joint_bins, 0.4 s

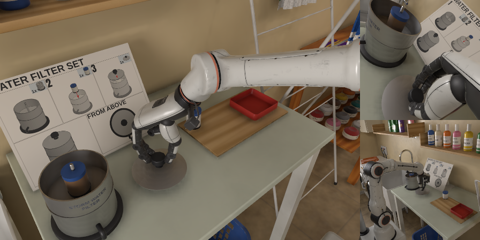R joints -11 -2 112 10 43 -47, 578 172 82, -1 -1 -100, 84 55 -1, 31, tips 22 36 177, 34 89 179, 8 88 178, -14 61 79, -31 59 72. Torso joints 386. Camera 119 478 630, 60 -51 -62, -65 -76 -1

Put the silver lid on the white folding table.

128 134 139 142 110 122 30 128 128 128 128 128 128 128 128 128 128 128 128 128 128 128 128
